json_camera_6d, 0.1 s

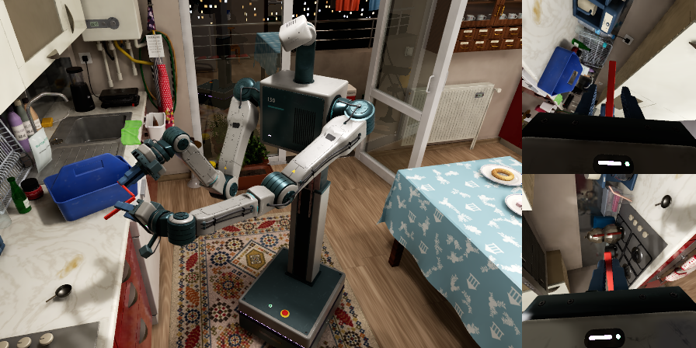R -414 27 1078, -68 66 -31, 25 61 75, 10. L -390 103 1013, -88 -19 43, -24 -61 -75, 40. Camera 1012, 0 -84 -54
{"right": {"position": [-0.414, 0.027, 1.078], "rotation": [-0.686, -0.437, 0.582, 0.252, 0.607, 0.754], "gripper": 0.010}, "left": {"position": [-0.390, 0.103, 1.013], "rotation": [-0.408, 0.768, -0.493, -0.240, -0.611, -0.754], "gripper": 0.040}}

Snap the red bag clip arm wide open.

{"right": {"position": [-0.414, 0.028, 1.078], "rotation": [-0.686, -0.438, 0.581, 0.252, 0.606, 0.755], "gripper": 0.000}, "left": {"position": [-0.390, 0.103, 1.013], "rotation": [-0.410, 0.770, -0.490, -0.241, -0.609, -0.755], "gripper": 0.040}}
